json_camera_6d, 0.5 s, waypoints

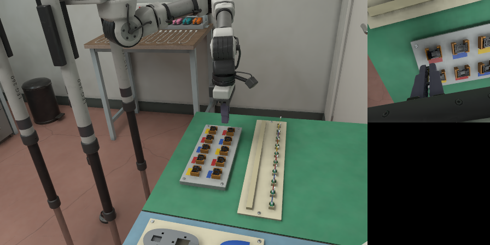R 130 -13 986, 9 86 50, -29 50 -81, 5. Base. Camera 1346, -8 -86 -50
{"arm": {"position": [0.130, -0.013, 0.986], "rotation": [0.953, 0.070, -0.294, -0.289, 0.504, -0.814], "gripper": 0.005}, "base": [0.000, 0.000, 0.000]}

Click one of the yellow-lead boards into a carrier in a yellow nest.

{"arm": {"position": [0.090, -0.007, 0.987], "rotation": [0.954, 0.075, -0.292, -0.289, 0.502, -0.815], "gripper": 0.000}, "base": [0.000, 0.000, 0.000]}
